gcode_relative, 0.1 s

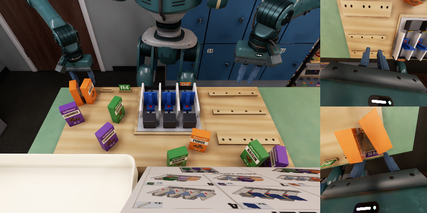R 395 -279 920, -1 -1 -100, 20 -98 1, 57. L 399 330 1043, 0 0 -100, 0 -100 0, 21. Base. Camera 903 164 1447, -63 -15 -76, -21 98 -1

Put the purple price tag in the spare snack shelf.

T1 G91 G1 X-0.7 Y0.0 Z-6.7
